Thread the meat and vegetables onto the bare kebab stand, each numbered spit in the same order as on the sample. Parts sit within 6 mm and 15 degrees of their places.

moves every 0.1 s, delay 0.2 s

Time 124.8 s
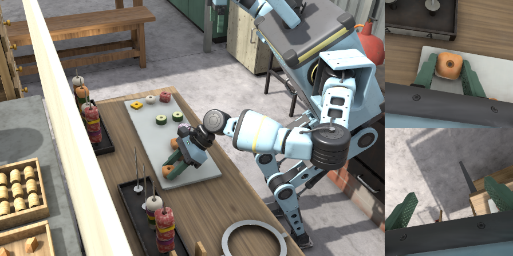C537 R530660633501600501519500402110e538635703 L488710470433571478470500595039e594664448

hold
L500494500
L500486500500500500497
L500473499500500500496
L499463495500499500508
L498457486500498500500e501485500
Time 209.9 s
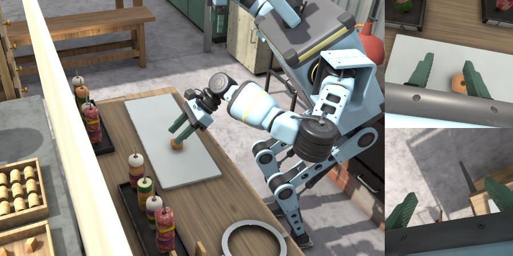C537 R530660633501600501519500402110e538635703 L492695497432571479470500595049e582662453

L501515511
L501509504
L500503501
hold
hold
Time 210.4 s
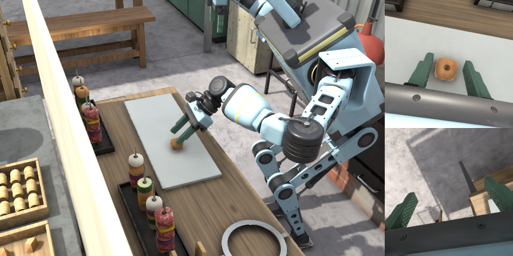C537 R530660633501600501519500402110e538635703 L493702504432571479471500596049e578665455

hold
L500502499500498500500
L500504500500495500500
L500505500
L500506500
L501506499500499500500
L500506500
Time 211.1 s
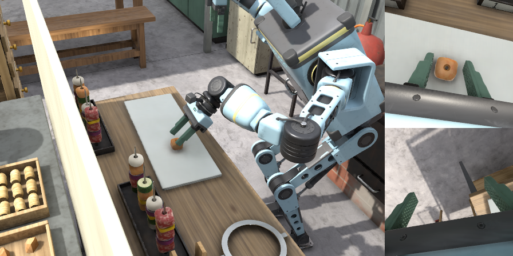C537 R530660633501600501519500402110e538635703 L493704504433571476467500594049e577665456

L500506501
L500506500
L500506500
L500506500500499499497
L500506500
